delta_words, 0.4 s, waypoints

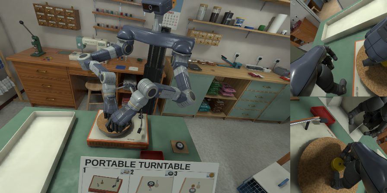R -100 546 533, 0 100 0, 35 0 -94, 25, tips 16 19 107, 16 75 108, 6 43 74, -10 40 66, -22 39 60. L -54 482 417, 0 100 0, 84 0 54, 38, tips 15 -10 114, 15 -83 115, 6 -44 75, -9 -40 66, -22 -39 60. Base. Camera 634, 8 56 82, 99 -14 0

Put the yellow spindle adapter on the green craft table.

R down 2 cw 1 close 7t501503499i501494499m500500501r500500499l500500500 L right 0 open 1t500500500m500500500r499500500l501500501 B500499500
